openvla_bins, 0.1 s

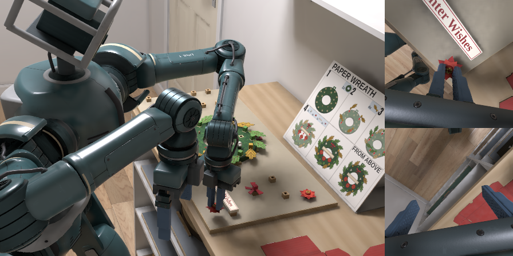R -30 152 998, -3 87 50, 30 -47 83, 110. L 59 194 1430, -3 87 50, 83 30 -46, 14. Base. Camera 1778, 3 -87 -50

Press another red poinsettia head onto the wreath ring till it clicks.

128 128 128 128 128 128 255 128 119 131 128 128 128 32 128 128 128
